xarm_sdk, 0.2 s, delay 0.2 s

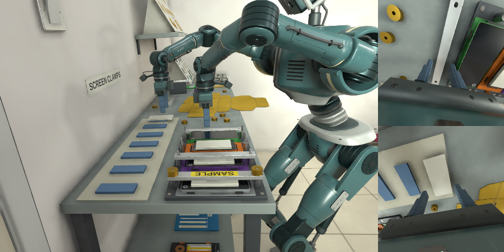R 535 -266 58, -1 0 -100, -29 -96 0, 66. L 400 -64 39, -1 -2 -100, 29 96 -2, 40. Base. Camera 639 795 343, -18 -92 -34, -97 22 -7
right.set_servo_cartesian([534.6, -266.0, 57.9, 179.8, 0.4, -16.8])
right.set_gripper_position(511)
left.set_servo_cartesian([400.2, -64.1, 38.6, -179.0, -0.2, 163.1])
left.set_gripper_position(313)
base.move(0.0, 0.0, 0.0)

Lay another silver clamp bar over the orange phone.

right.set_servo_cartesian([534.5, -266.1, 57.7, 179.8, 0.4, -16.8])
left.set_servo_cartesian([400.1, -64.1, 13.9, -179.0, -0.1, 163.1])
